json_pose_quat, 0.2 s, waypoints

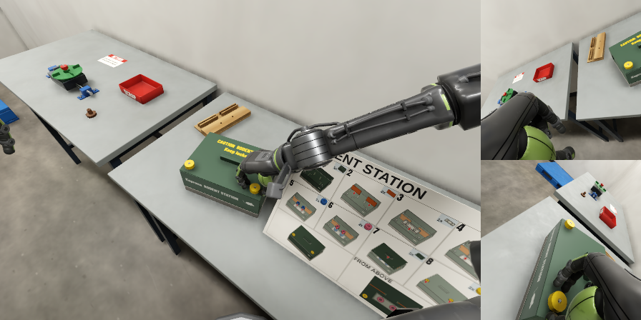R 428 -117 118, 1 0 -100, 72 69 1, 35, tips 15 22 124, 24 72 125, 7 72 125, -10 40 66, -21 39 59. L 434 332 334, 0 0 -100, -94 34 0, 11, tips 15 -29 124, 15 -65 126, 6 -44 74, -10 -40 66, -21 -39 59. Base. Camera 99 -14 624, 64 -13 -76, -20 -98 0
{"right": {"position": [0.428, -0.117, 0.118], "rotation": [0.003, 0.391, 0.920, 0.002], "gripper": 0.035, "thumb": [0.015, 0.022, 0.124], "index": [0.024, 0.072, 0.125], "middle": [0.007, 0.072, 0.125], "ring": [-0.010, 0.040, 0.066], "little": [-0.021, 0.039, 0.059]}, "left": {"position": [0.434, 0.332, 0.334], "rotation": [0.003, -0.575, 0.818, 0.001], "gripper": 0.011, "thumb": [0.015, -0.029, 0.124], "index": [0.015, -0.065, 0.126], "middle": [0.006, -0.044, 0.074], "ring": [-0.010, -0.040, 0.066], "little": [-0.021, -0.039, 0.059]}, "base": [0.000, 0.000, 0.000]}

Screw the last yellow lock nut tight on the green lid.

{"right": {"position": [0.428, -0.117, 0.117], "rotation": [0.003, 0.399, 0.917, 0.002], "gripper": 0.024, "thumb": [0.015, 0.027, 0.124], "index": [0.024, 0.063, 0.125], "middle": [0.007, 0.067, 0.125], "little": [-0.021, 0.040, 0.059]}, "left": {"position": [0.433, 0.331, 0.334], "gripper": 0.010, "thumb": [0.015, -0.028, 0.124], "middle": [0.006, -0.043, 0.074], "little": [-0.021, -0.039, 0.058]}, "base": [0.000, 0.000, -0.001]}
